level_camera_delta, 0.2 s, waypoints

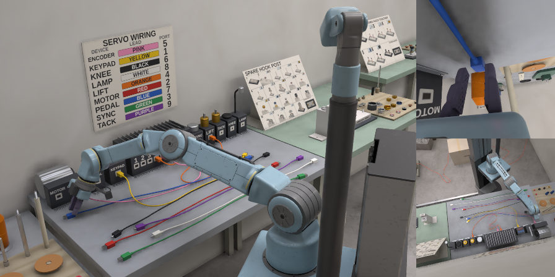R -487 878 1362, -42 87 -27, 55 0 -83, 25. Base. Camera 1705, -1 41 91, 100 3 0

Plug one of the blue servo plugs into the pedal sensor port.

R495510497500500500500 B500500500
